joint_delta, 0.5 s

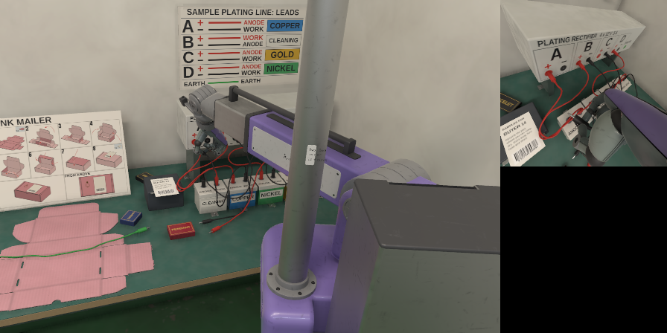R joints -41 91 114 -19 -77 92, 580 403 215, -4 37 -93, 70 -65 -29, 0, tips 19 37 104, 20 57 104, 7 32 70, -8 29 64, -17 31 56. Torso joints 669. Base. Camera -619 266 819, 88 -1 -47, 2 -100 5

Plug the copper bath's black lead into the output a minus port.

R538493581471378701500t502518486i503484488m500500500r500500499l500499501
